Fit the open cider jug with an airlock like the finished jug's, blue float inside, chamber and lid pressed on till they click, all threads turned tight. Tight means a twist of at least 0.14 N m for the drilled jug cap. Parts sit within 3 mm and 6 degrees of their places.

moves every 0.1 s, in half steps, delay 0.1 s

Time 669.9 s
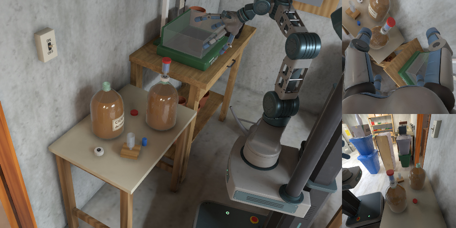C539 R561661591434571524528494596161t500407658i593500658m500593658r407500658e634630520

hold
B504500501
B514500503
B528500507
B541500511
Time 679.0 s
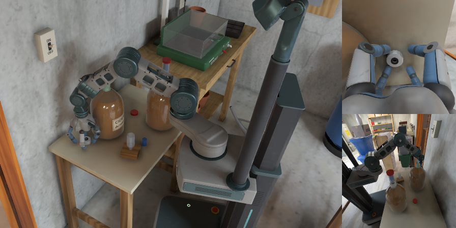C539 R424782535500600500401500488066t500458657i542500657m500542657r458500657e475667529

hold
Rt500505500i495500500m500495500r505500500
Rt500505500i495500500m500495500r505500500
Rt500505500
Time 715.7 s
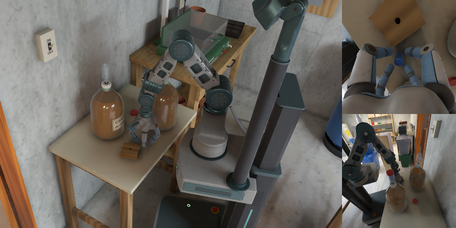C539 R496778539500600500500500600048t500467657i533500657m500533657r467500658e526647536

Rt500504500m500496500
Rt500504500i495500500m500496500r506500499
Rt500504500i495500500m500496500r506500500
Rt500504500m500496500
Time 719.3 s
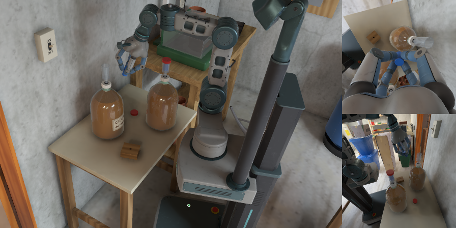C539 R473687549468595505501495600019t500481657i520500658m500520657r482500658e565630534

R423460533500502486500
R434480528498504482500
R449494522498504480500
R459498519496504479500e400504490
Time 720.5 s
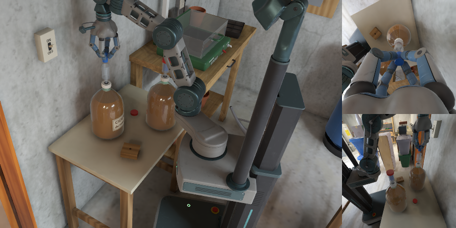C539 R448678561500600500507500600019t500481657i520500658m500520657r482500658e512637537

R500510498498500500500
R500518498
R500520500
R500516500
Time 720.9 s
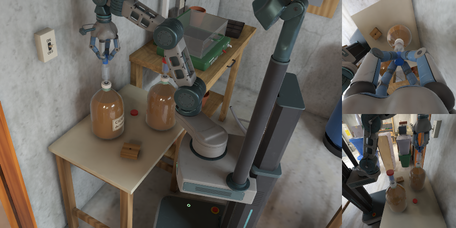C539 R448681561500600499507501600019t500481657i520500658m500520657r482500658e513637537

R500510498
R500506498
R500506500
R500508500
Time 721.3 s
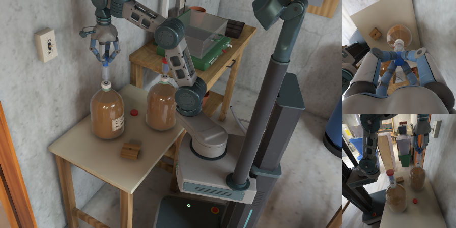C539 R448683561500600499507501600019t500481657i520500658m500520657r482500658e514636537

R500512500
R500516500
R502516500
R500514502
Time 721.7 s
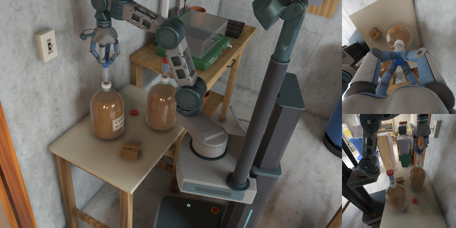C539 R448686561500600499507501600019t500481657i520500658m500520657r482500658e514636537

hold
hold
R500500498
hold
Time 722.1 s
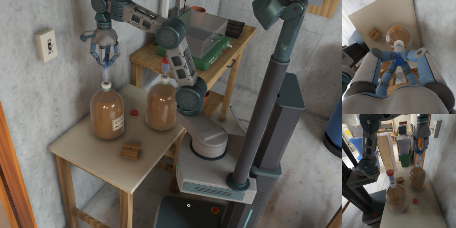C539 R448687561500600499507501600019t500481657i520500658m500520657r482500658e515636537

Rt500504499i492500497m500494498r507500497
Rt500501499i497500499m500498499r502500499
Rt500499500i501500500m500501500r499500500
Rt500497500i503500500m500503500r497500500
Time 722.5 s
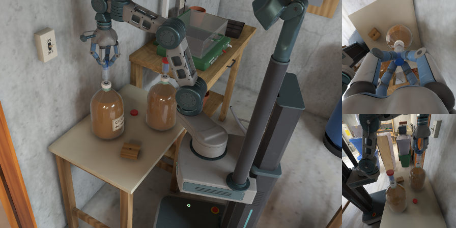C539 R448687561500600499507501600020t500481657i520500658m500520657r481500658e515636537

Rt500496500i504500500m500503500r497500500
Rt500497500
Rm500501500r496500500
hold
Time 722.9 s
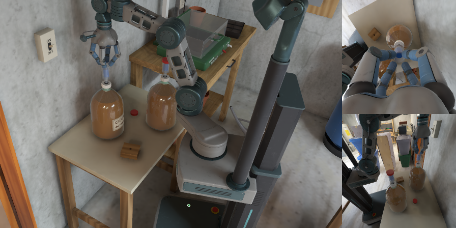C539 R448687561500600499507501600027t500477657i524500658m500523657r478500658e515636537

Rt500499500
Rm500501500
hold
hold
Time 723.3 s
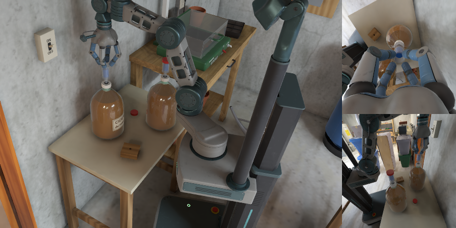C539 R448687561500600499507501600028t500476657i524500658m500524657r476500658e515636537

Rr500500499
hold
hold
hold
R502488502500502502500t500488500i512500499m500512500r488500500
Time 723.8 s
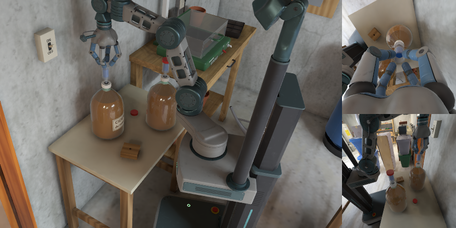C539 R448687561500600499507501600029t500476657i524500658m500524657r476500657e515636537

R505474507500504504500t500483500i516500499m500516500r484500500
R519458523503508508500m500515500
R531448540506514515500
R540448553510522519500
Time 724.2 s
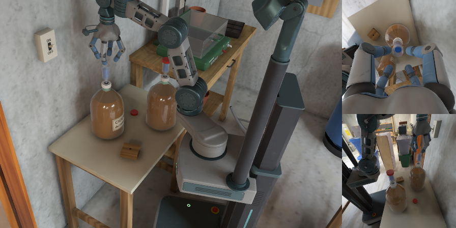C539 R451681564495600501512500599059t500460657i538500657m500538657r462500657e517635537

R543456562511528522500
R538472567510530519500
R532490570508530517500
R521512573508532515500e506490466
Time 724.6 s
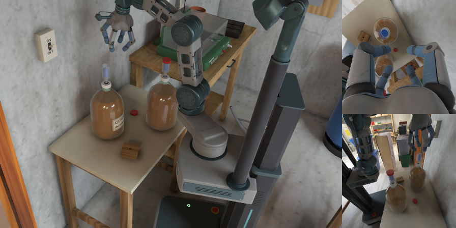C539 R459673578482598511532496595062t500459657i540500657m500540657r460500657e529632536

R515530574507534511500
R507552571503536506500
R505568575501536504500
R501584571500532502500
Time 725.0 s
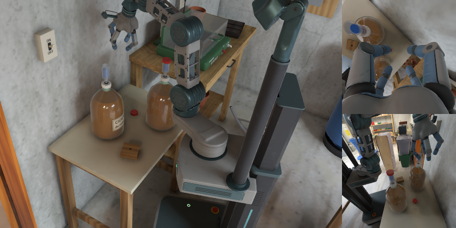C539 R462681593478596519555496583063t500459657i540500657m500541657r460500657e529631533

R499592556498528500500
R500598546496526498500
R505600539494526497500
R507604529493524495500
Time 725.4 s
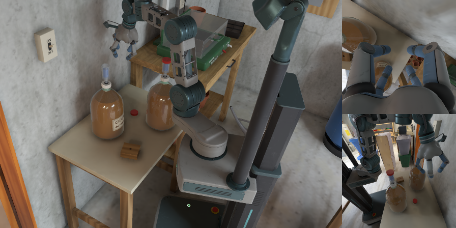C539 R463701605483597520571498570063t500459657i540500657m500541657r460500657e524633539

R511606522493520495500
R515608512491518495500
R518608504491518495500
R521606496491518495500
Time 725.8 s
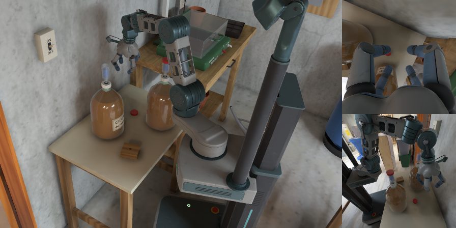C539 R465723609489598515581500558063t500459657i540500657m500541657r460500657e518637546

R523604491491516495500
R524602483491516495500
R527602479491516495500
R529600473491514495500
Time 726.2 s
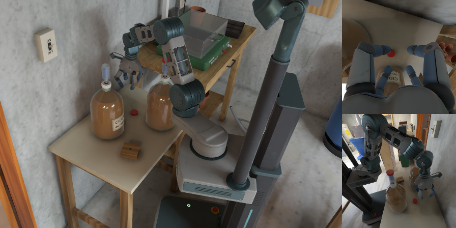C539 R470746607495599509588500547063t500459657i540500657m500541657r460500657e513641553

R530596469491512495500
R526586469492510497500
R522576470494508497500
R519562476494506497500
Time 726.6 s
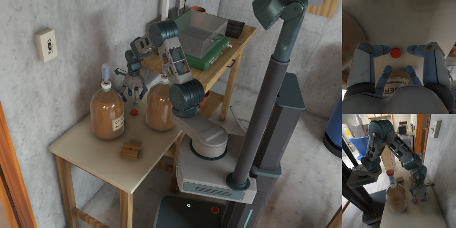C539 R477766600499600502592500539063t500459657i540500657m500541657r460500657e508648559

R512546483496504498500
R507524493
hold
hold
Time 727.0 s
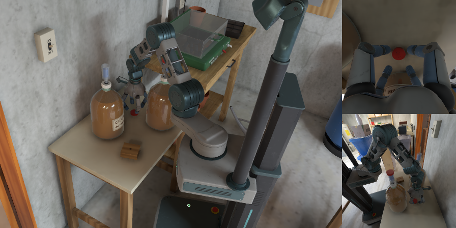C539 R479774597500600500593500537063t500459657i540500657m500541657r460500657e506652562

hold
R498520500
R498538498
R498542500
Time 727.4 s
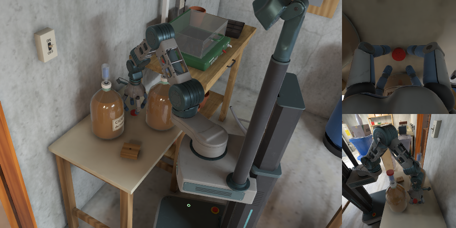C539 R479777597500600500593500537063t500459657i540500657m500541657r460500657e505653563

R500534500
R500518500
R500506500
hold
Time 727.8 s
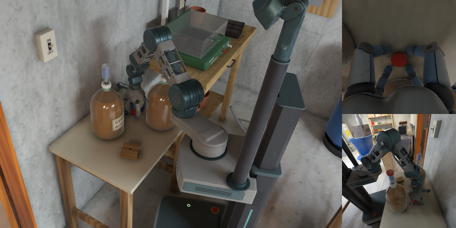C539 R479783597500600500593500537062t500459657i540500657m500541657r460500657e503657566

Rt500502500i496500499m500495499r504500499
Rt500507498i489500497m500489497r511500497
Rt500511497i483500495m500482495r518500495
R502500500t500512497i483500495m500483495r517500495
R502482500t500509498i487500496m500487496r513500496e512488499
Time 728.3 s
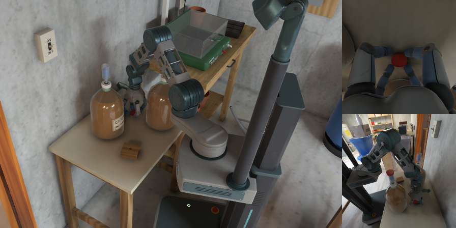C539 R478783597500600500593500537043t500467655i529500654m500529654r471500654e503657566

R500462500t500507499i489500497m500490497r511500497
R500470500
R498488498
Ri489500496r511500496
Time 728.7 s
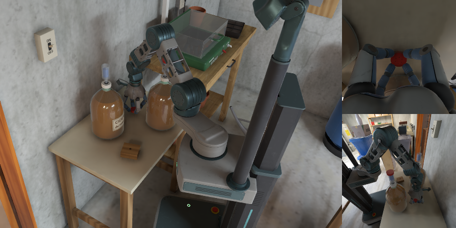C539 R479778597500600501593500537037t500471655i528500655m500527654r472500655e505654565

Rm500490496
R500494500
R500476500
R500454500
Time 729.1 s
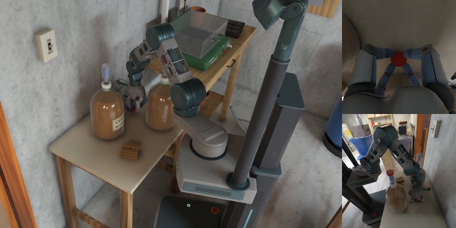C539 R478777597500600500593500537037t500471655i528500655m500526654r472500655e505653564

R498432500502500502500
R498416498
R496402498504498502500
R494394497507498505500
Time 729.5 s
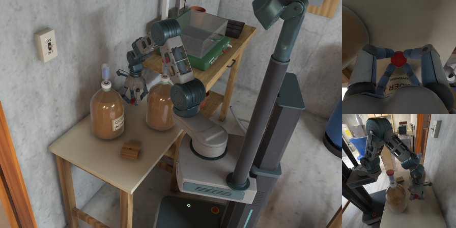C539 R478761597499600502593501537037t500471655i528500655m500526654r472500655e510645558

R492390497509498507500
R490390497509498509500
R489392495511498509500
R485392492513496512500
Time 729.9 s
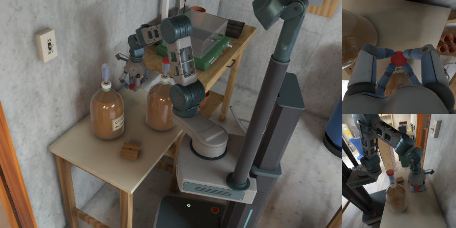C539 R476737597492599509592504539037t500471655i528500655m500526654r472500655e520635545

R481394490514494514500i489501495r511501495e549478446
R479394487514494514500i489501495r511501495e549484448
R476396485514494514500i489501495r511501495
R468398478512492514500i489501495r511501495
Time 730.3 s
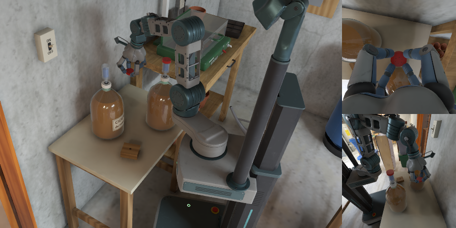C539 R473717595483597518590507543037t500471655i528500655m500526654r472500655e530630532

R463402469509490509500i489501495r511501495
R462408463505488505500i489501495m500491496r511501495
R457416452502486502500i489501496r511501496
R455424442500482500500i489501496r511501496
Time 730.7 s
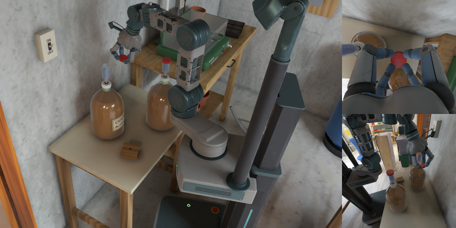C539 R465695589475594524586510550037t500471655i527500655m500526654r472500655e534630524

R452436430498480498500i489501496r511501496
R453450420495480495500i489501495r511501495
R460468418491480489500i489501495r511501495
R467482427490482485500i489501495r511501495
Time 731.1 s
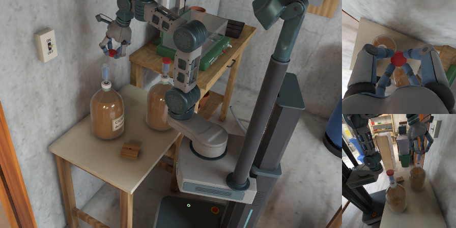C539 R455681574473594519579510561037t500471655i528500655m500526654r472500655e531630521

R475494441492486485500i489501495r511501495
R483498458493490489500i489501495r511501495
Ri489501495r511501495
R498500498498500498500i489501495r511501495
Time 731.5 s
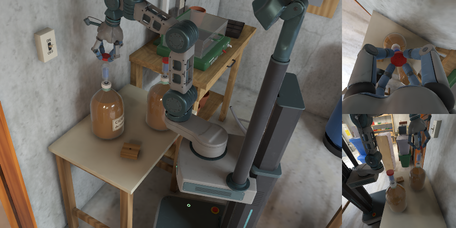C539 R449679560481598511572506569037t500471655i527500655m500526654r472500655e524630520

Ri489501496r511501496
Ri489502495r511502496
R502506500i489502495r511502496
R504520500i489502495r511502495
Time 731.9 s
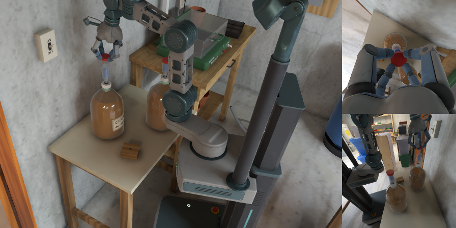C539 R449679560482598510572506569037t500471655i527500655m500526654r472500655e523630520

R502532498i489502495r511502495
R502534498i489502495r511502495
R502528500i489502496r511502496
R502518500i489502496r511502496
